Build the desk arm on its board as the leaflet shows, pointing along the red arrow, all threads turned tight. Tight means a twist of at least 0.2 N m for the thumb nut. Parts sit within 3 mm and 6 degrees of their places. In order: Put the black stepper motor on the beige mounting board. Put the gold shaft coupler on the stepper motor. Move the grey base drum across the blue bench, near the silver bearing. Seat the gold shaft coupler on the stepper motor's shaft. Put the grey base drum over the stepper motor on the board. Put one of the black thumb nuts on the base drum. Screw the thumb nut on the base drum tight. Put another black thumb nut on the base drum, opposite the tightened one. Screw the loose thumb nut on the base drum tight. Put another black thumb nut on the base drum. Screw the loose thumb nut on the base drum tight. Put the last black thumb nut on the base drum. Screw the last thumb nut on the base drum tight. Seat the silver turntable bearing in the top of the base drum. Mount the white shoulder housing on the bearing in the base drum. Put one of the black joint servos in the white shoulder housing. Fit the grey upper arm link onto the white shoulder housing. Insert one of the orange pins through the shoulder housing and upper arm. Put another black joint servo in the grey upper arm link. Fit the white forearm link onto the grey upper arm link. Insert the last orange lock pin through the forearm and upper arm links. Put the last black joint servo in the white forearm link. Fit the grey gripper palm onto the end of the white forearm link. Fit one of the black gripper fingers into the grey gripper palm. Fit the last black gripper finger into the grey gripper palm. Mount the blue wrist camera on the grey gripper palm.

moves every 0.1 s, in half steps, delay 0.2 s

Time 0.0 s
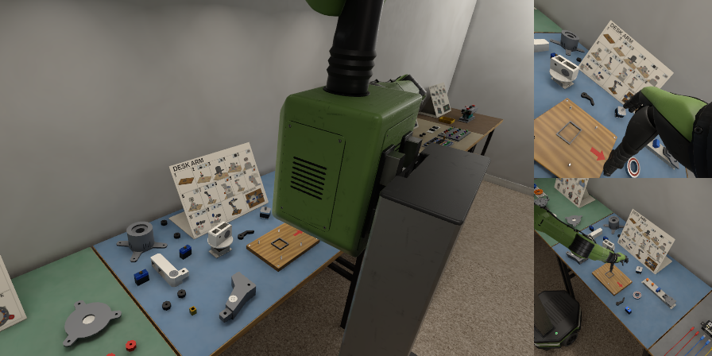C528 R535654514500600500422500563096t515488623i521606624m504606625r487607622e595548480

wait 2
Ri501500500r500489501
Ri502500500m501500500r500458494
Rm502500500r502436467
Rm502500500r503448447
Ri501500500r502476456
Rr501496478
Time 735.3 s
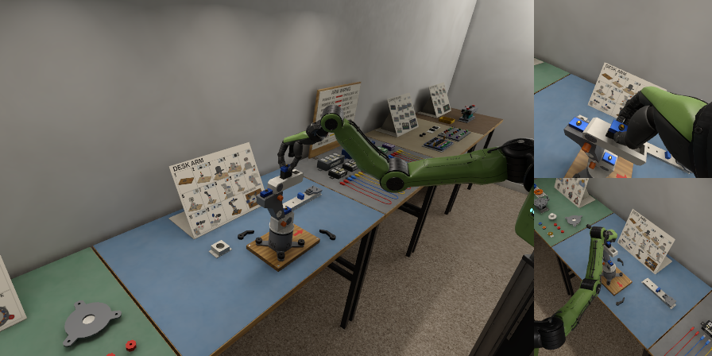C528 R519617498482597484429498571015t516532624i523562625m507562625r490543556e606614485

R500506498
R500506498
R500508500
R500510500
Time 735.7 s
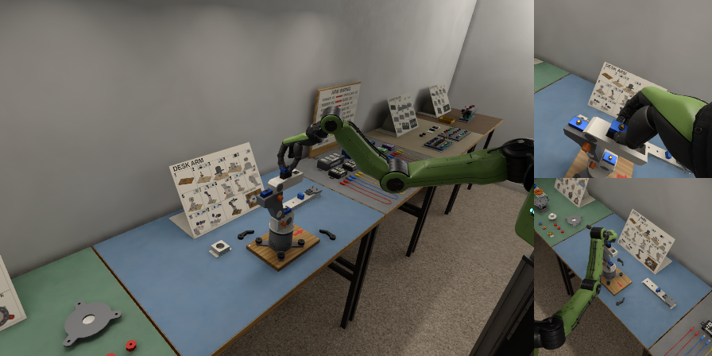C528 R519618498482597484429498571015t516532624i523562625m507562625r490543556e606615485

R500512500
R502512500
R502510500500500500500
R500510500
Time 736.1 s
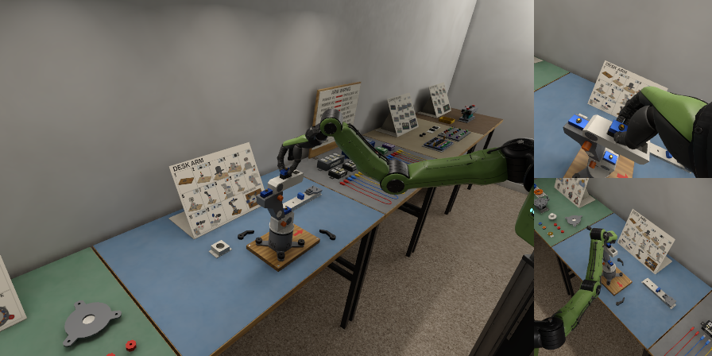C528 R519621498482597484429498571015t516532624i523562625m507562625r490543556e607616485

R500510500
R500508498
R500504498500500500500
hold
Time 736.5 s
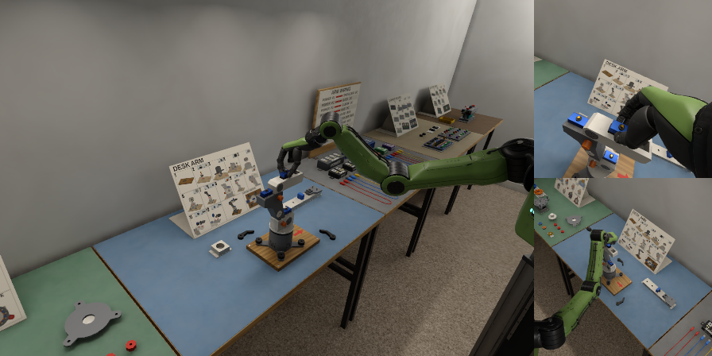C528 R519623498482597485429498571015t516532624i523562625m507562625r490543556e607617485

R500502500
hold
R500502500
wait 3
R500506498500500502500
hold
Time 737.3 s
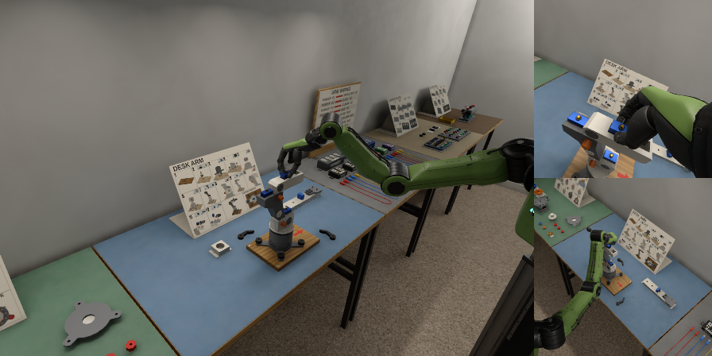C528 R519623498482597485429498571015t516532624i523562625m507561625r490543556e607618485

hold
R498504498500500500500
hold
hold
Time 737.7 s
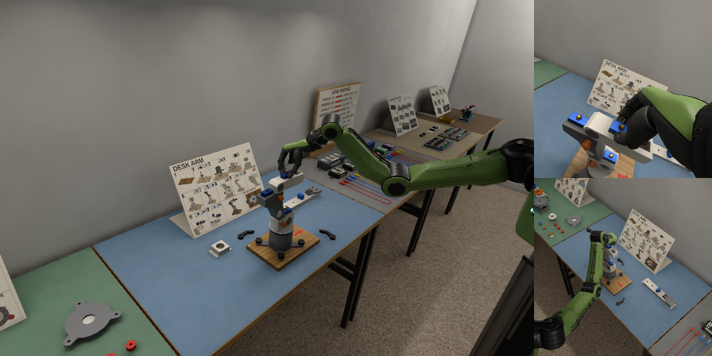C528 R520624499481597485430497571015t516532624i523561625m507561624r490543556e608619485

hold
R498500500
hold
hold
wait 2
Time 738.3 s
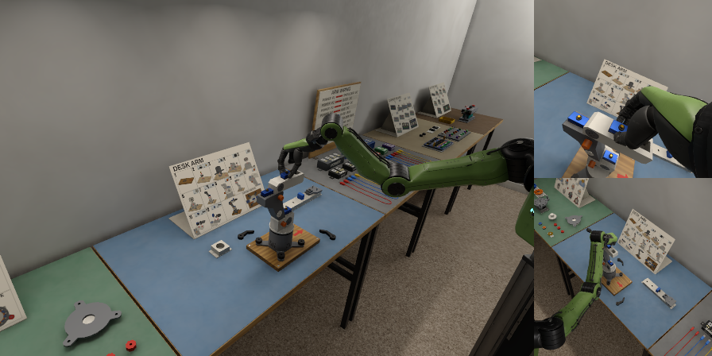C528 R520623499481597485430497571015t516532624i523561625m507561625r490543556e608619485

R500500500
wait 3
Rt500516495i499493498m499492497
Rt500506498i500497499m500497499
Rt500499500i500501500m500501500
Rt500498500i500502500m500502500
Rt500497500i500503500m500503500
Rt500496500i500504500m500504500
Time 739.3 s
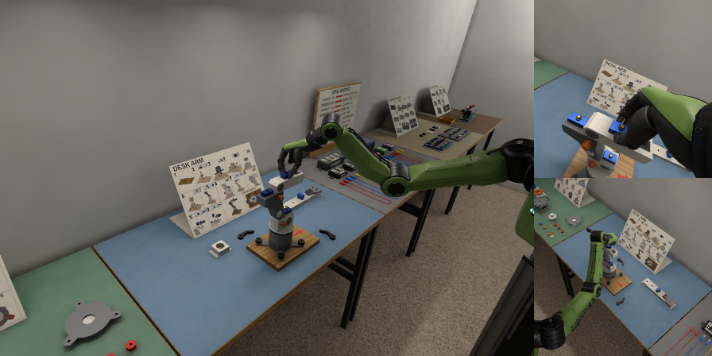C528 R520623499481597485430497571017t516530624i524562625m507562625r490543556e608619486

Rt500494500i500506500m500508500r500498504
Rm500508501r500497506
Rm500507501r500498508
hold
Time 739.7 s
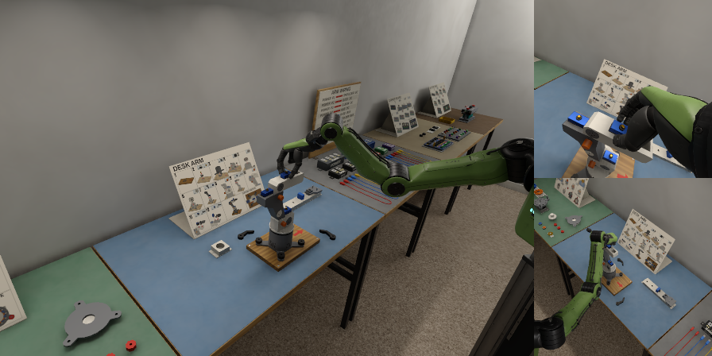C528 R520623499481597485430497571025t515526625i523567625m507566625r490543557e608619486

Rm499502500r500500504
Rm499501500
hold
Rm500498500r500500501
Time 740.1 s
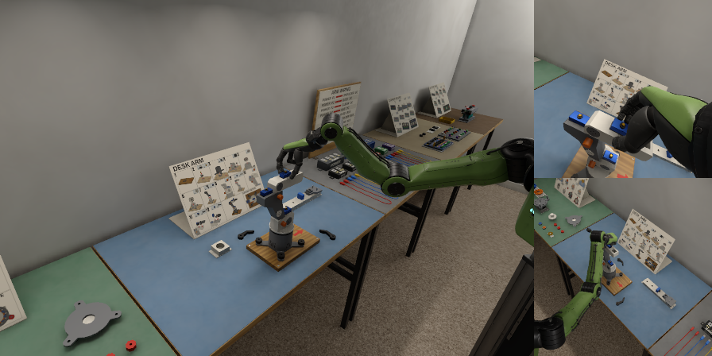C528 R520623499481597485430497571033t515523624i523570625m507572625r490540564e608619486

hold
hold
R500484498t500496500i500505500m500503500
R502468498500498500500t500495500i500506500m500504500
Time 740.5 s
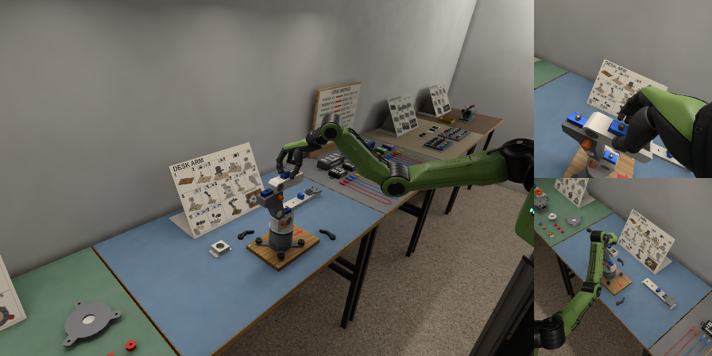C528 R520624499481597485430497571033t515523624i523570625m506572625r490540566e608619485

R510462497
R526468494502500500500i500502500
R553478488504502498500
R577488481504504498500
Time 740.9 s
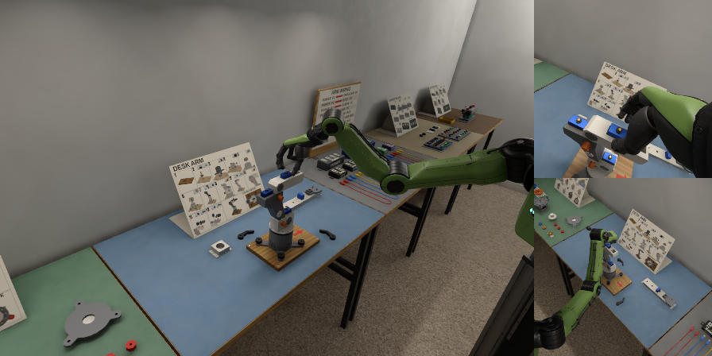C528 R520619498481597485429497571041t515519624i524575625m506575625r490540566e607616485

R582496479504504496500
R571500483504502496500
R543502489
hold
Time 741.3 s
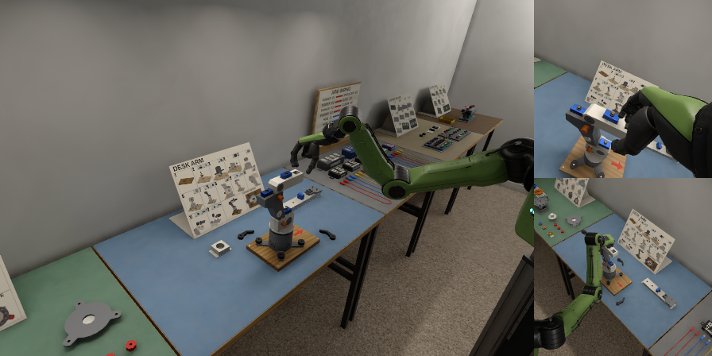C528 R534616495481598488431495572042t515518624i524575625m506575625r490540566e611623488

hold
hold
R500500500500500500500
B502500495
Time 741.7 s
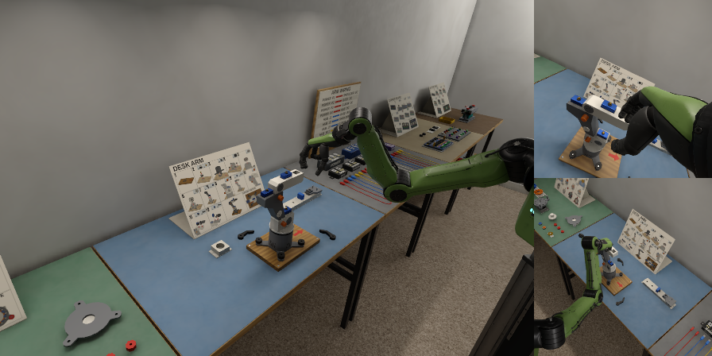C528 R539616494483598490431495572042t515518624i524575625m506575625r490540566e613626488

B505500487
B510500476
B514500465
R500502502 B518499453
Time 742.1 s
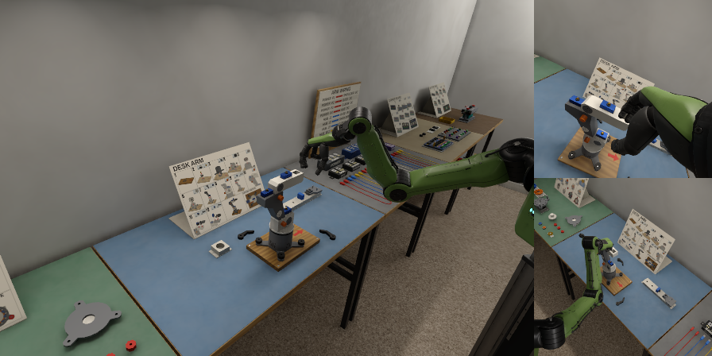C528 R539616495482598490432495573042t515518624i524575625m506575625r490540566e612626489

B521499443
B524498435
B527498428
R500500502 B530497421
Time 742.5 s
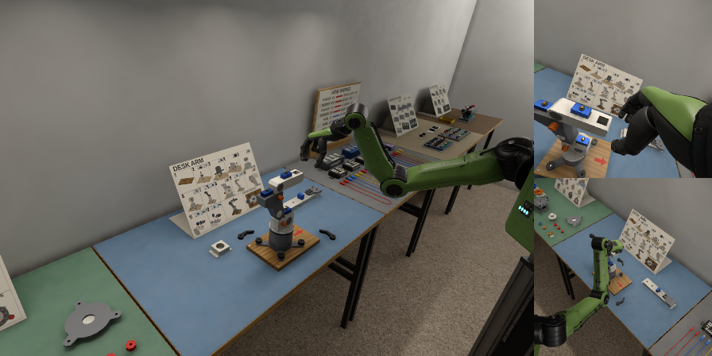C528 R541616512482598492440495580042t515518624i524575625m506575625r490540566e614626498

R500500502500502500500 B532497416
B534496412
B535496410
R502498500500500500500 B536496409
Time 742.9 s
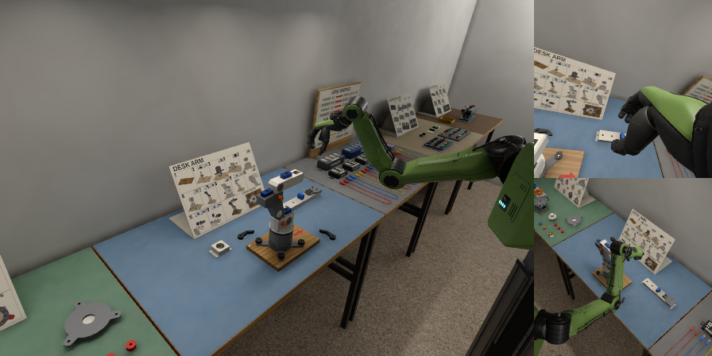C528 R551616543480598496457495590042t515518624i524575625m506575625r490540566e620626515

B536496409
R500500500 B536496410
B535496413
B534496417
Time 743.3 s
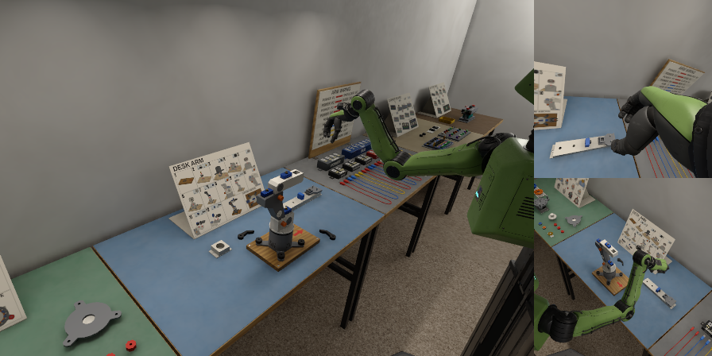C528 R572616576480598501481495598042t515518624i524575625m506575625r490540566e631626532

B533496422
B530496428
B528497436
R500498498 B525497444
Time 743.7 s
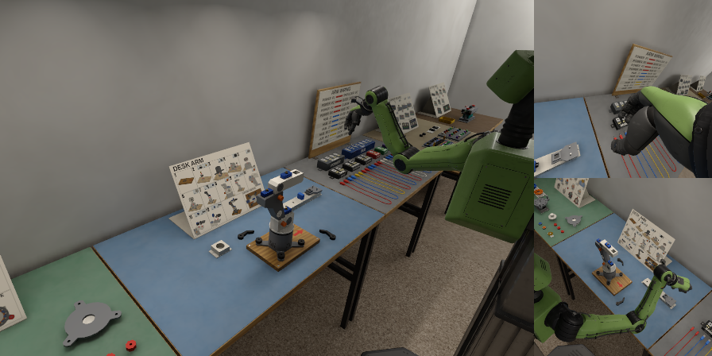C528 R600616604481598506506495600042t515518624i524575625m506575625r490540566e646626546

B522498451
B517498458
B514498467
R500498498 B510498476
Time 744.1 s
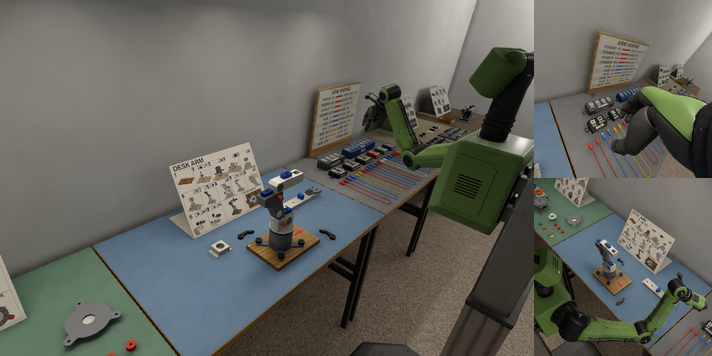C528 R622616619482598509523495597042t515518624i524575625m506575625r490540566e658626554

B506498486
R496500498500498500500
hold
hold
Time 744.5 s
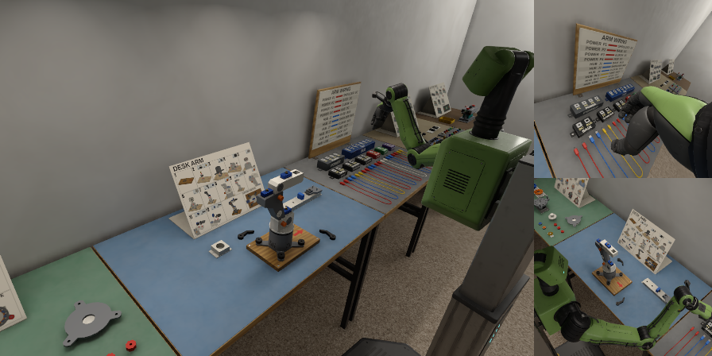C528 R632616624482598510529495595042t515518624i524575625m506575625r490540566e663625557

hold
hold
hold
hold
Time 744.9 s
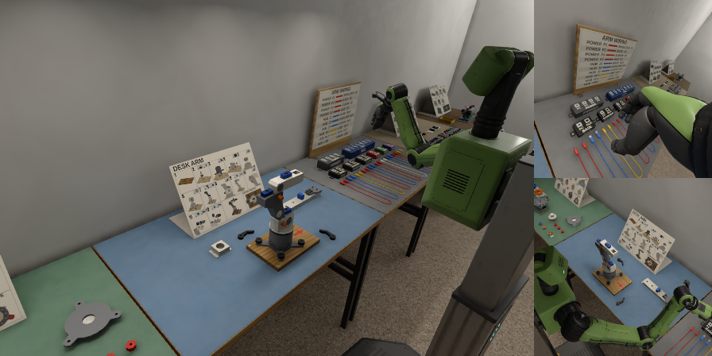C528 R632616624483598510529495596042t515518624i524575625m506575625r490540566e663626557

hold
R478520501498490498500 B500500500
R454542503496478494500
R432560503495470492500
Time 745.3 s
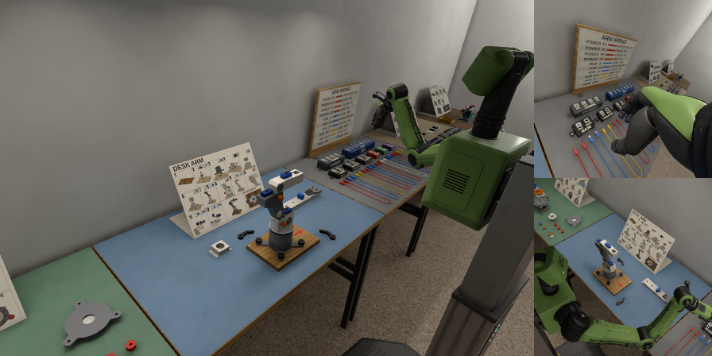C528 R633616624483598510529495596042t515518624i524575625m506575625r490540566e664626557

R422566503497466492500
R418570496497466492500
R418570492496466494500
R419570488498466494500
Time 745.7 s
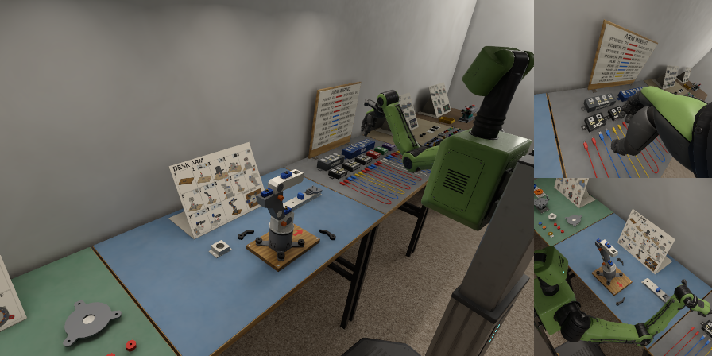C528 R621627624486599504511497599042t515518624i524575625m506575625r490540566e657629554

R417570484498466494500
R419570478498466494500
R420568474498468496500
R420568468500468496500
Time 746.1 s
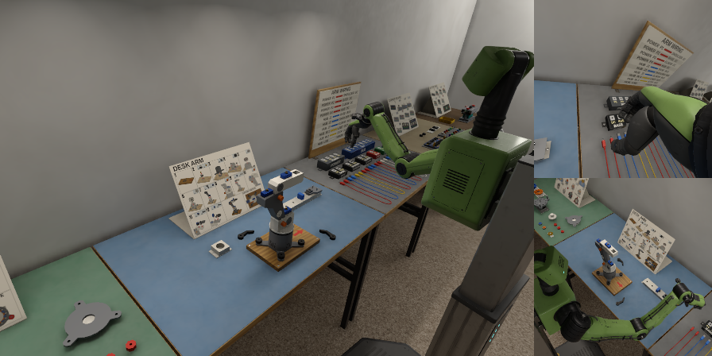C528 R607639623491600500489499599042t515518624i524575625m506575625r490540566e648634548

R420566467500468496500
R422566461500468496500
R423564457502470498500
R425562453502470498500
